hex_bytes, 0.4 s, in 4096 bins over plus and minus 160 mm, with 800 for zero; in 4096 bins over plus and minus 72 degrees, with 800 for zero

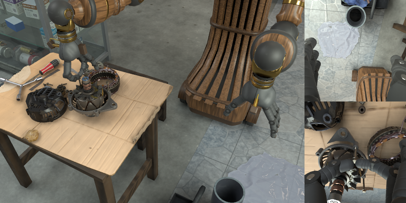R -268 637 819, 7 99 -10, 38 6 92, 2, tips 0 -11 130, 23 82 144, 0 8 131, -23 80 144. L 288 664 631, 0 100 0, -88 0 48, 126, tips 0 76 145, 23 -74 147, 0 -74 147, -23 -74 147. Camera 1242, -1 68 74, 100 2 0

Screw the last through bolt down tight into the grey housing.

800800800805800807EDB8007728388008008008008AC8488008197F9800800800800800800000800800800800800800800800800800800800
